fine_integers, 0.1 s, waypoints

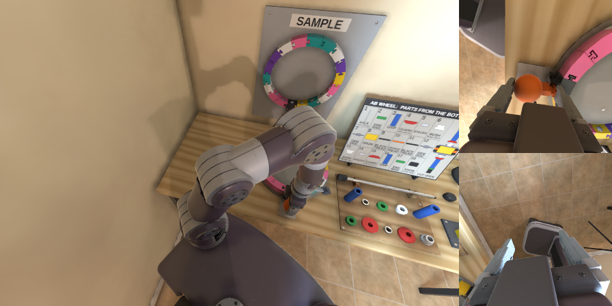R 198 -383 835, 0 0 -100, -90 -43 0, 94. L 365 25 779, 1 0 -100, 91 42 1, 82. Base. Head 40 54. Camera -2 45 1497, 45 38 -81, 64 -77 0
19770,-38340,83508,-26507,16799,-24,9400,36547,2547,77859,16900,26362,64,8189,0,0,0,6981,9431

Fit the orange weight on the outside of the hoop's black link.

19747,-38341,83504,-26578,16736,-47,9400,36578,2557,77894,17029,26341,22,7189,-54,1,0,6953,9425
